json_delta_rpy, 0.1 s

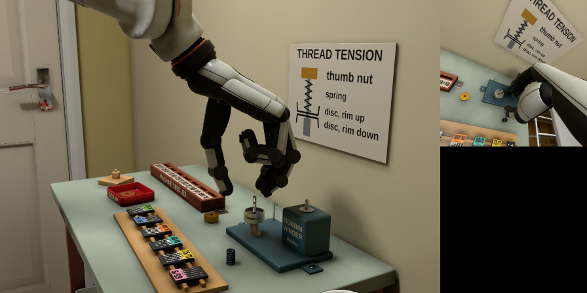R 677 -267 111, 0 0 -100, 100 -10 0, 39, tips 21 36 176, 34 97 178, 9 97 178, -14 57 93, -31 55 84. Camera 435 -874 315, 31 93 -22, 95 -31 0

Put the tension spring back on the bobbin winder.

{"arm": {"position": {"x": -9.1, "y": -9.2, "z": -14.1}}}
